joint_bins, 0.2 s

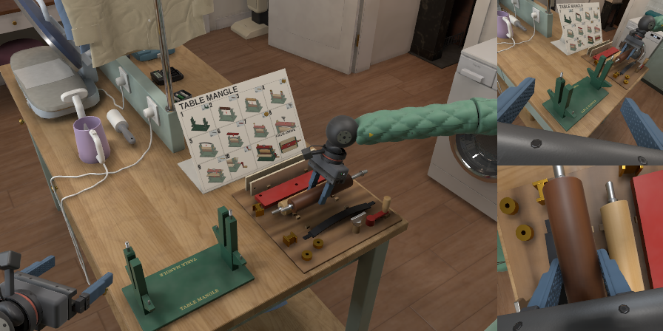R joints 96 55 -102 109 -78 66 -37, 743 -217 99, 2 34 -94, 100 -5 0, 43. L joints -45 83 62 119 -47 49 -41, 630 470 364, 53 -76 -37, -82 -58 0, 110. Torso joints 686. Base. Camera 1 536 1032, 64 -45 -62, -58 -81 -1

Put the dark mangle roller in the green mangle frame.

135 128 135 129 135 138 130 78 128 128 128 128 128 128 128 255 128 128 128 128
